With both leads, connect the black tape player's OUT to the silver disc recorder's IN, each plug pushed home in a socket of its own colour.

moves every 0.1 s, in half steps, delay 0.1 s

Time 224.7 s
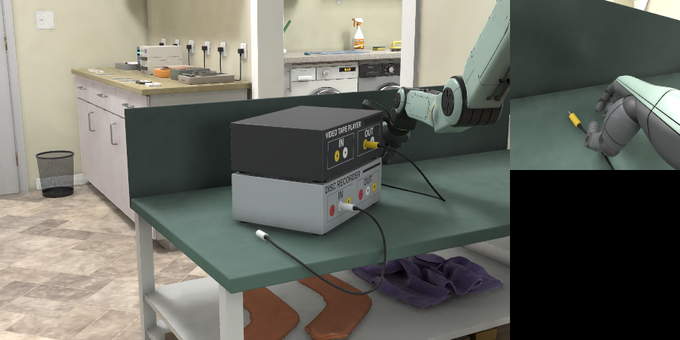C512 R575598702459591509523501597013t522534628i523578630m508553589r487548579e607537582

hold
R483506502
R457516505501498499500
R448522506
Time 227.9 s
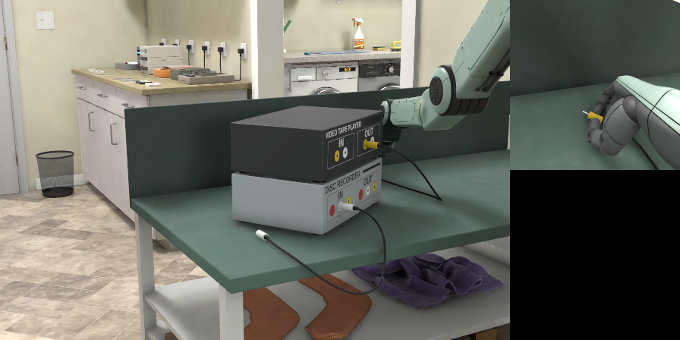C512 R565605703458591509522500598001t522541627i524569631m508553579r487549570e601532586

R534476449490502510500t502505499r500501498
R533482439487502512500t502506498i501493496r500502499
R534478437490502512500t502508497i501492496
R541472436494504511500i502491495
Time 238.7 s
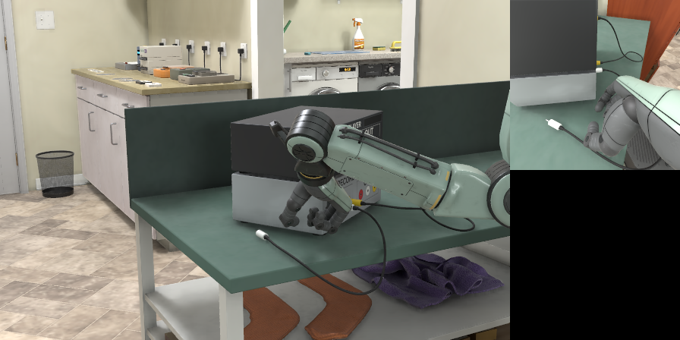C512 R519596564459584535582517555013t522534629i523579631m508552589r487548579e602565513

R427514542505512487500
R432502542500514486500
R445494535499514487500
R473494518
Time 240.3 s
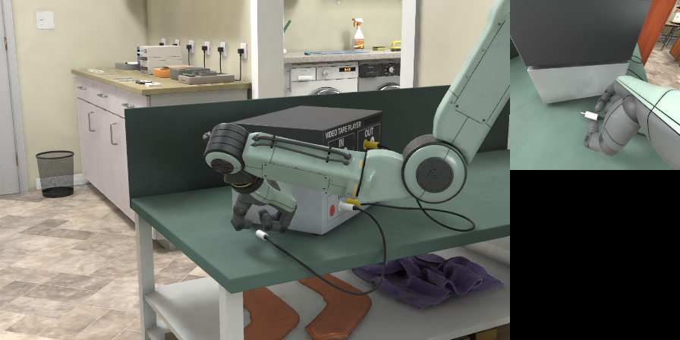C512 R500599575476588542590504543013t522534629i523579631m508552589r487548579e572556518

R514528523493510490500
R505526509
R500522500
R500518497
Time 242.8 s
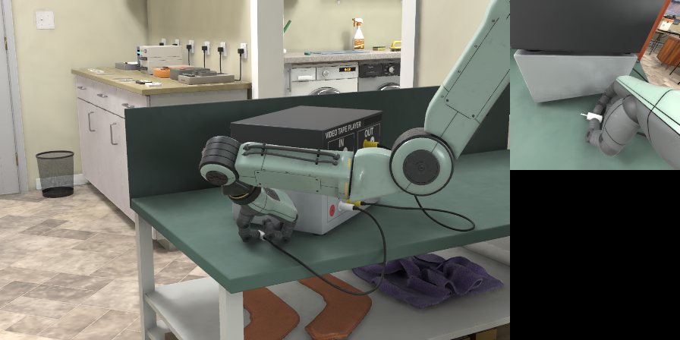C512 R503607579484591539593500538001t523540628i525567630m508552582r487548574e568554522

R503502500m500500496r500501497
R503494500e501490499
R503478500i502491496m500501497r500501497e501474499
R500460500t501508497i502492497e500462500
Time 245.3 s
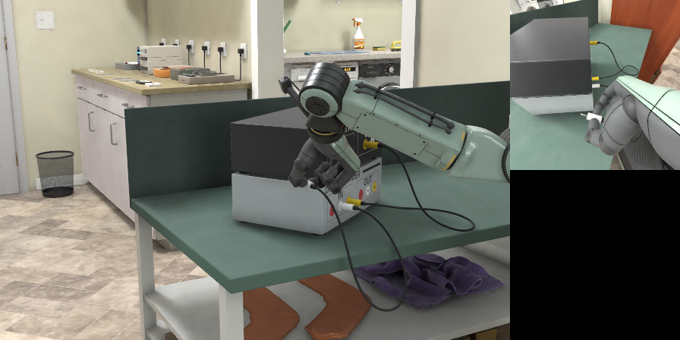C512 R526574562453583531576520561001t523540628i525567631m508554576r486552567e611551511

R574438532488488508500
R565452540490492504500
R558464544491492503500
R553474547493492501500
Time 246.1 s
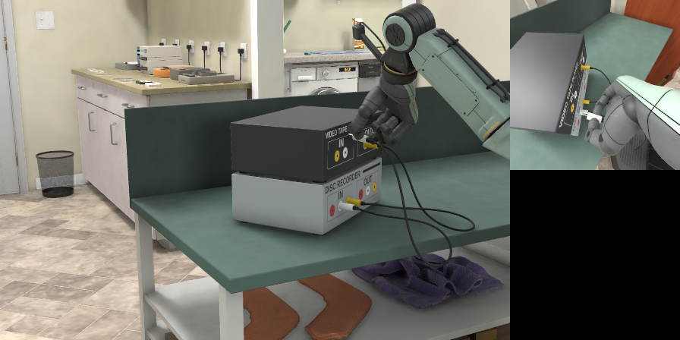C512 R553556578443582511564536567001t523540628i525567631m508554576r486552567e622551505

R544496558494496500500t501510496i502491496
R545496559494494500500t501511495i502490495
R545496562496494501500
R548498565496494501500
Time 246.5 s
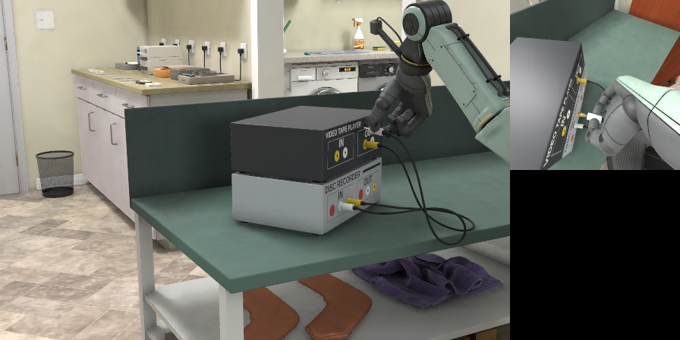C512 R562555590442582504561540569001t523540629i525567631m508554576r486552567e617551509

R551504571493494501500
R552510578493494501500
R552524581492492500500
R549540580489492500500
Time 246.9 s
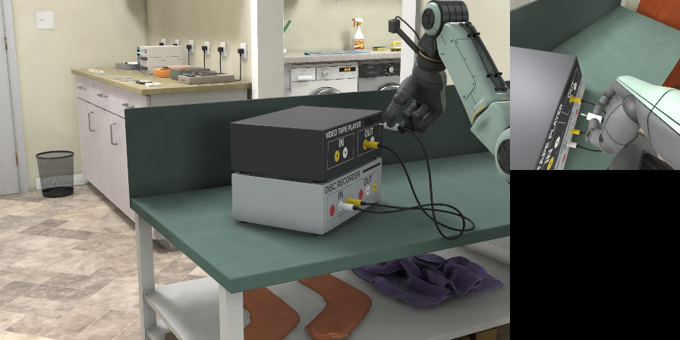C512 R573556606441580496556545569001t523540629i525567631m508554576r486552567e613551519

R538552566489492497500
R524558549492494494500
R511542526496496496500
hold
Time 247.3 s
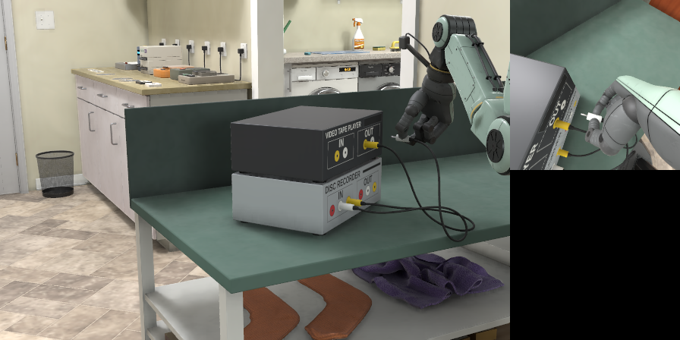C512 R582566620442580485552550569001t523540629i525567631m508554576r486552567e613549531

R499502499t502511495
Rt501508497i501493497
Rt501505498i501496498
R484500509
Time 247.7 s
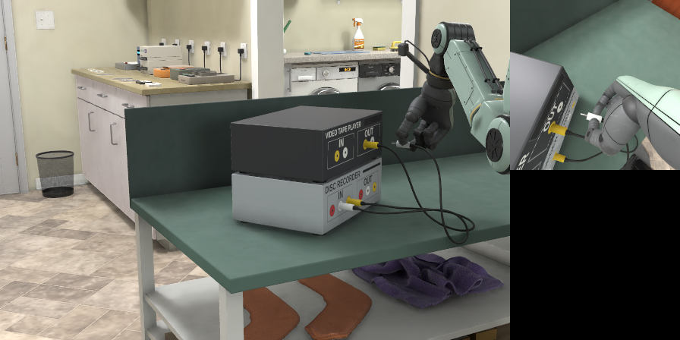C512 R582568621443581484552550569001t523540629i525567631m508554576r486552567e613549531

R463500525499502499500
R457500527i501495497
R467500520499500499500
R481500512t501506497i501494497
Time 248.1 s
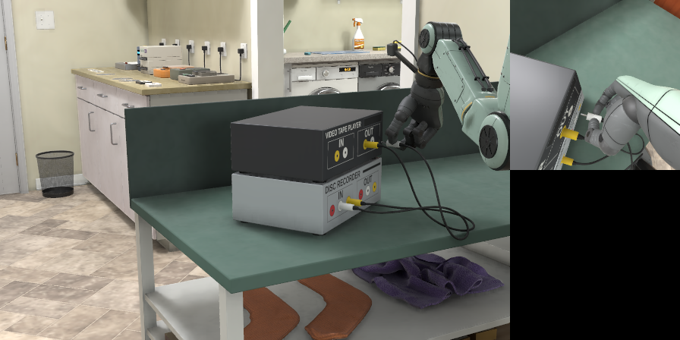C512 R576568625443581484553550568002t523540629i525567631m508554576r486552567e611548535

R487498507
R489498505i500495498
R490500507
R491502505
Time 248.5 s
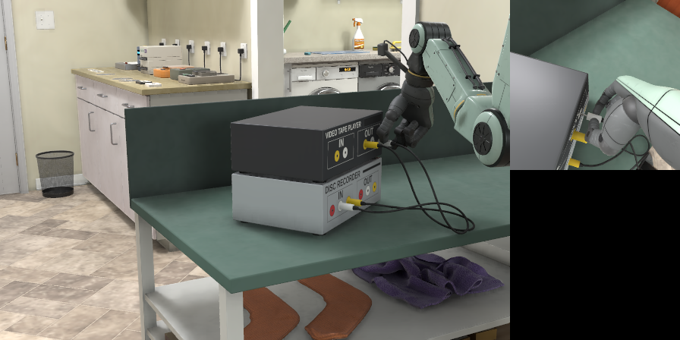C512 R573568627444581484553550568002t524540629i525567631m508554576r486552567e609547538

hold
Ri501494497
R500500500t501507497i501493496
Rt501506498i501494497
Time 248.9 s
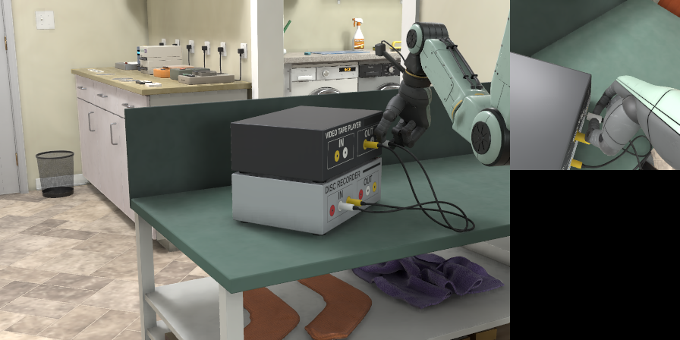C512 R572568628444581484553550568002t523540628i524568632m508554576r486552567e609547539

R496498501t501509496i502491495m500500501r501499501
R493496504t501511495i502489494
R491496505t502513494i503488493
R493500504t502515493i503486492
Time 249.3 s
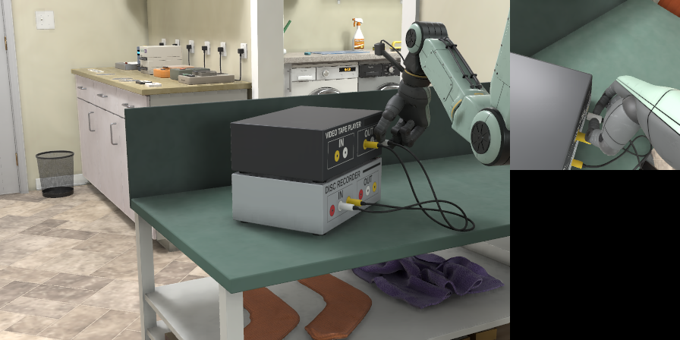C512 R571568628444581484553550568001t523540628i525567631m508554576r486551568e609547539

R493504504t502517491i503484490m500500499r500500499
R491504505t503519489i502481488
R491500505t503522488i502480487
R491498505t504523487i504479486
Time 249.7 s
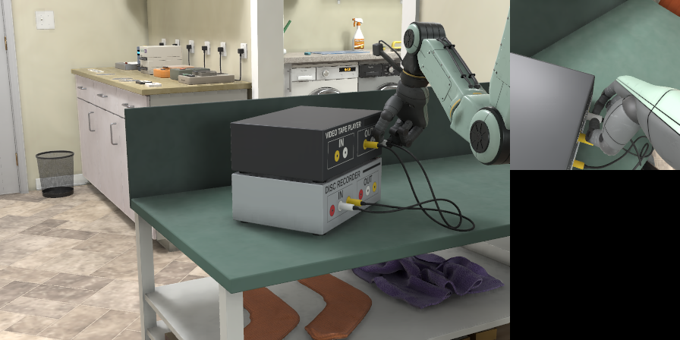C512 R570568628443581484553550568001t522541629i525567631m508554576r487551568e608547540

R490498507
R488498508
R490498507
R490500507
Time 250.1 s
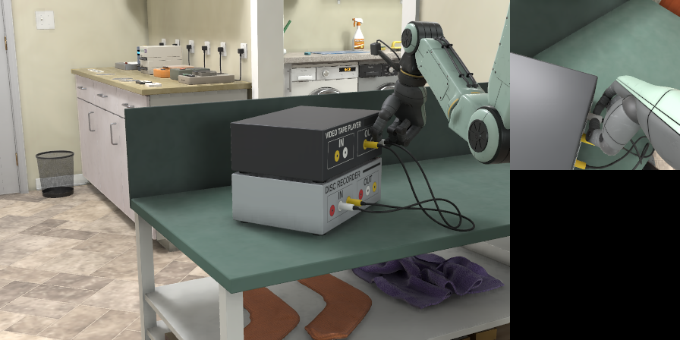C512 R569568629444581484553550568000t522541629i525567631m508554576r487551567e608546540

R487502507
hold
R487504507
hold
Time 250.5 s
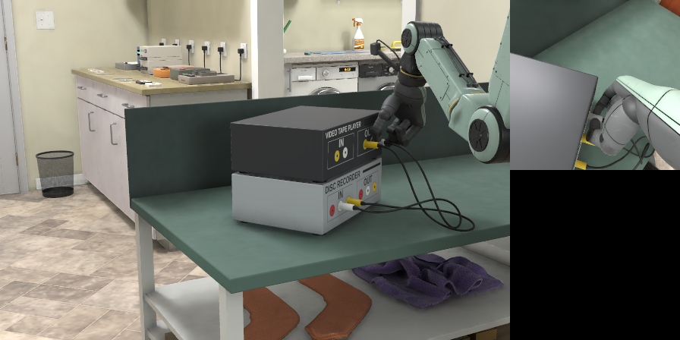C512 R569568629443581484553550568000t522541628i525567631m508554576r487551567e608546541

hold
R494502503t503520489i504480488
R497502500t501510496i502490495
R499502499t499500500i500499500
R497502500t500499500i500501500
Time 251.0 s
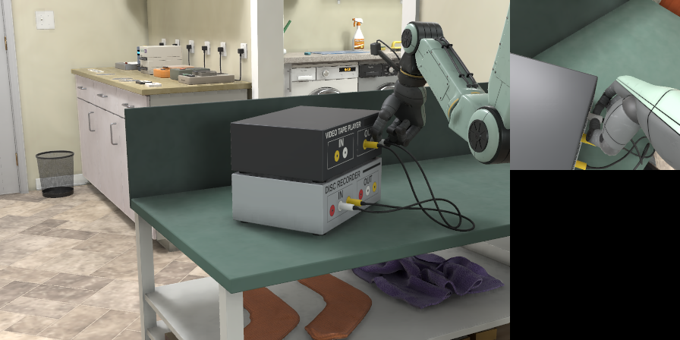C512 R569568629443581484553550568000t522541629i525567631m508554576r487551567e608547540

R497502500i500501500
R500500500t500499500i500501500
R508492500t500498500i499502500
R520480498501500499500t500494501i499506500m500499502r500499502
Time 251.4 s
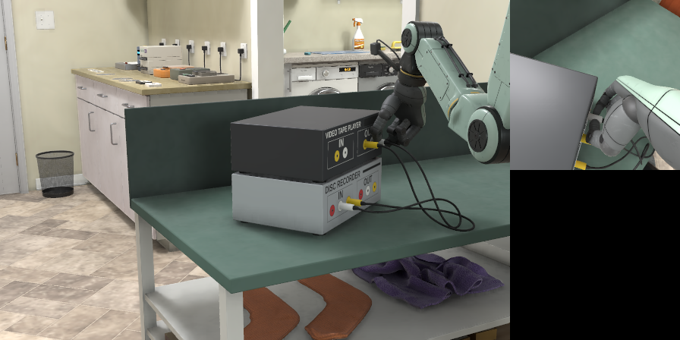C512 R569568629443581484553550568004t521539629i525569631m508554576r487551567e608547540

R536468483507500493500t501492501i499511499m500499507r500498506
R548460466513500488500t501495500i499508500m500498509r500499506
R555454456517500486500t501499499m500499509r500499507
R555452453517500486500t500502499i500501500m500500507r500499506
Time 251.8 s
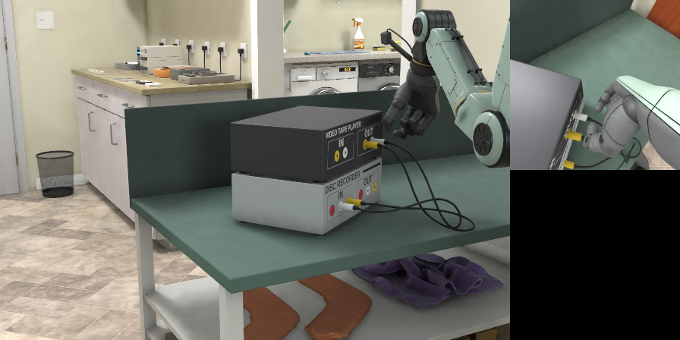C512 R578560625449585490556542572014t522532629i523579631m508552583r487550573e609548537

R555454456517500486500r500499505
R551458460516500485500r500499503
R532476475510500490500m500500501r500500502
R510492490
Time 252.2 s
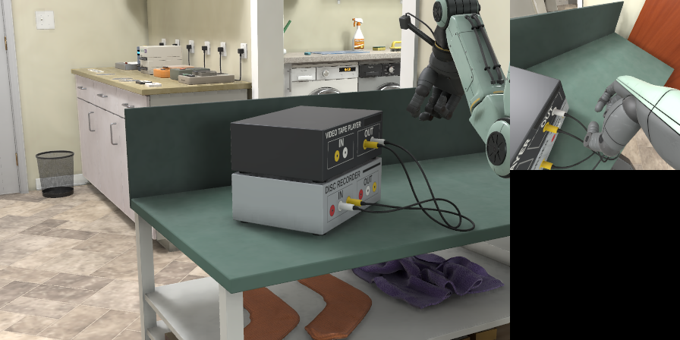C512 R590551616457590502559527576013t522534629i523579631m508552589r487548579e612550527

hold
hold
hold
hold
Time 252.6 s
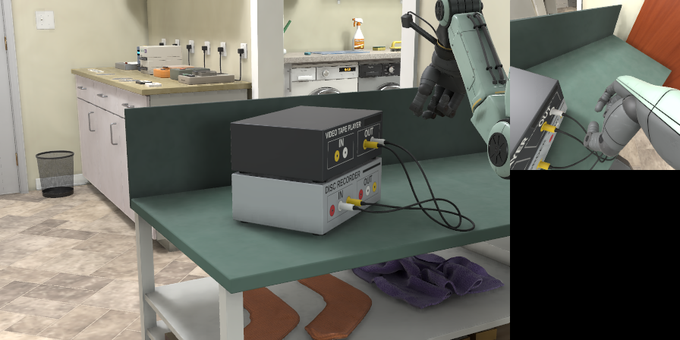C512 R590551616458591502559526576012t522534629i523579631m508552589r487549580e612550526

hold
hold
hold
hold
hold
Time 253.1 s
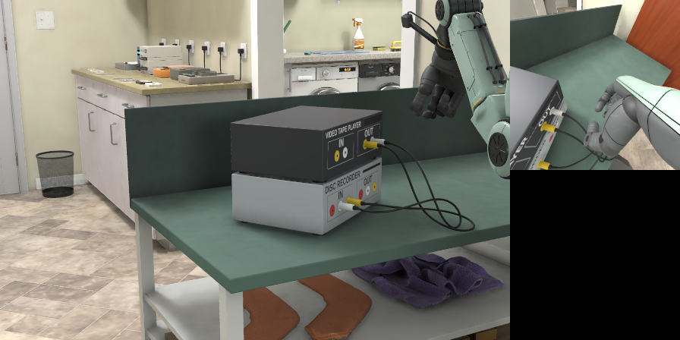C512 R590551616458591502559526576012t522534629i523579631m508552589r487549580e612550526

hold
hold
hold
hold
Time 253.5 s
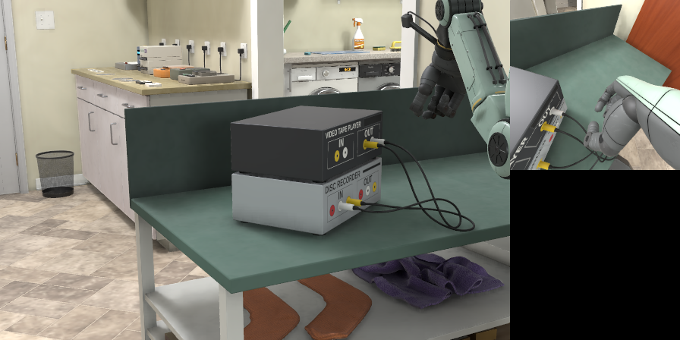C512 R590551616458591502559526576012t522534629i523579631m508552589r487549580e612550526

hold
hold
hold
hold
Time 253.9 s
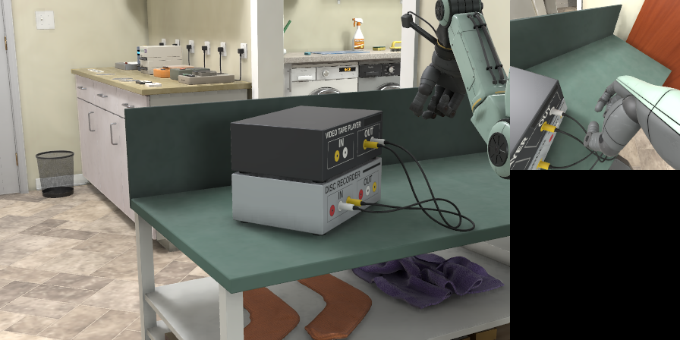C512 R590551616458591502559526576012t522534629i523579631m508552589r487549580e612550526

done
